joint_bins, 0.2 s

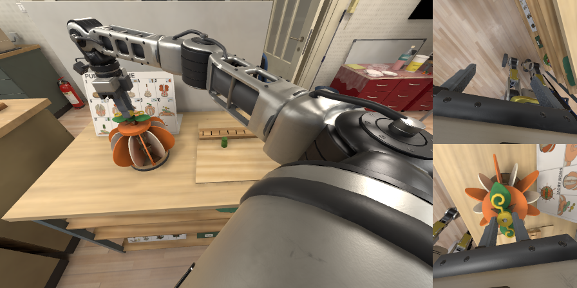R joints 95 16 -85 44 -91 97 -19, 604 -175 235, 0 0 -100, 72 -69 0, 29. L joints 112 71 -82 134 -64 105 -113, 280 250 302, 0 0 -100, 0 -100 0, 110. Torso joints 449. Base. Head -48 45. Camera 94 -60 504, 47 -52 -71, -74 -67 0

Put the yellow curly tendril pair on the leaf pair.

126 129 127 130 127 126 129 0 128 128 128 128 128 128 128 255 128 128 128 128 128 128
